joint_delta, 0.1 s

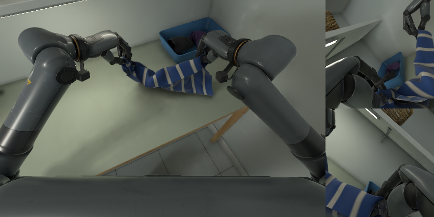R joints 9 47 -20 144 25 -64 32, 512 -127 1025, 39 18 -90, 82 39 43, 0, tips 13 42 123, 24 51 125, 6 57 123, -13 50 121. L joints 7 44 -8 140 51 -62 7, 508 131 1020, 31 -29 -91, -68 60 -42, 0, tips 17 -41 122, 25 -59 123, 6 -56 126, -13 -51 121. Torso joints 632. Base. Head 0 60. Camera 116 2 1370, 50 0 -87, 0 -100 0

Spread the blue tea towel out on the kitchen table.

R497501504500504503498500t507525488i499484492m500497498r500501501 L504500498498502500499501t503479490i499511495m500512494r500500500 B499500510
